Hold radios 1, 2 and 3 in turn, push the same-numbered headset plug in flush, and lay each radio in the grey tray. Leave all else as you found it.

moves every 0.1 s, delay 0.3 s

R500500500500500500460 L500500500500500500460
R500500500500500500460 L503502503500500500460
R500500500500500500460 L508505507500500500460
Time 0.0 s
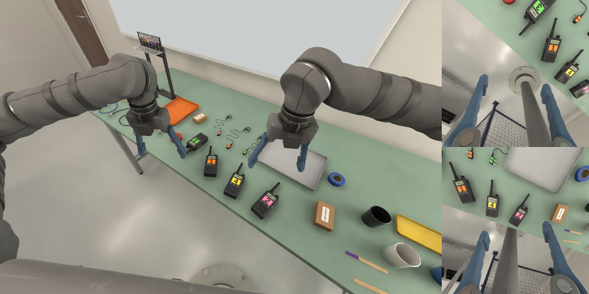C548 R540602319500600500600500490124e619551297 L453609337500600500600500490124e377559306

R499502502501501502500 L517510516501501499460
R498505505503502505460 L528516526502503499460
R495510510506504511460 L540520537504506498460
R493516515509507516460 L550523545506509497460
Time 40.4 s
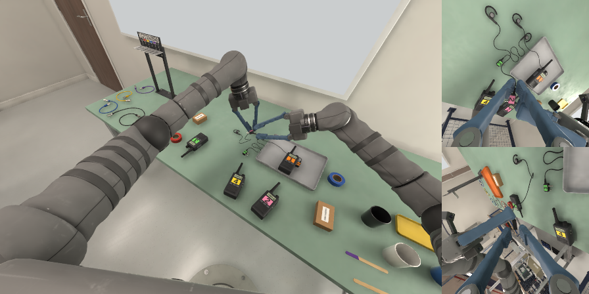C548 R535613368415546527529582451018e626596276 L534620378534593488594465497002e455578328

hold
R500500500500500500481
R500500500
R499500500
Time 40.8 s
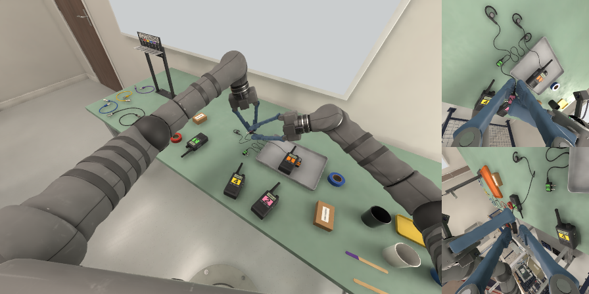C548 R531615369415546527529582451018e624597278 L534620378534593488594465497002e455578328

hold
hold
hold
hold
hold
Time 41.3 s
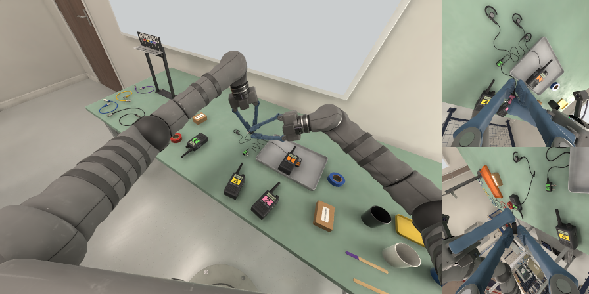C548 R531615369415546527529582451009e624597278 L534620378534593488594465497002e455578328

L500500500500500500513
hold
hold
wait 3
L499497501
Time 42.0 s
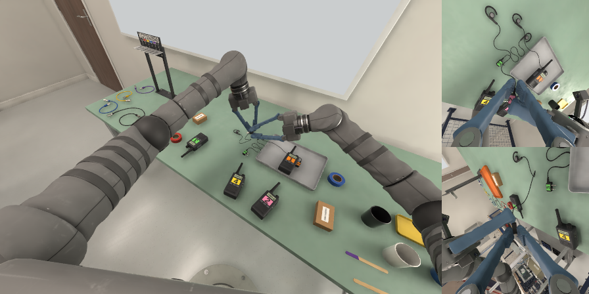C548 R531615369415546527529582451008e624597278 L534620378535593488594465497009e455578328

L497491504
L496486497500501500500
L496485480502502500500
R501500504 L498489459506505500540
R502500512500501500500 L499497442511511500540
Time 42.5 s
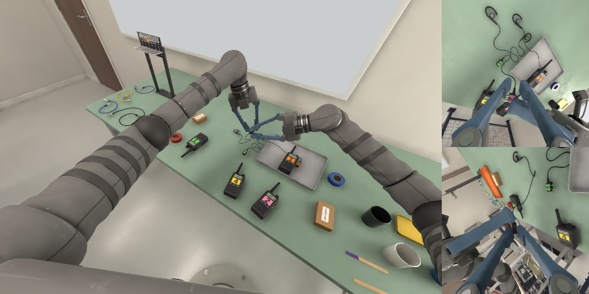C548 R531615369415546527529582451008e623597278 L534619379534593488594465497019e455577328

R506500525 L504505430514517499540
R514499544500505498500 L511509416516523499540
R497500500498499501500 L500500500501500500500
L503499498501501499473
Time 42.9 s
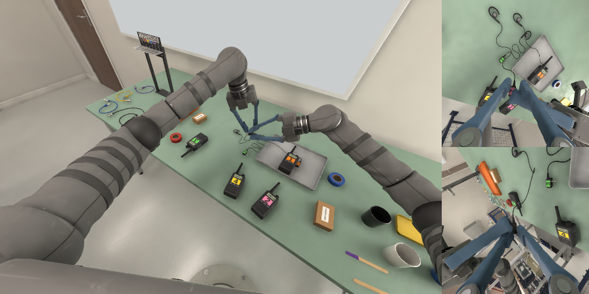C548 R529615366414545524530582452008e624598277 L531615373533594495594467493019e446580328

R489501498
L501500500
hold
hold
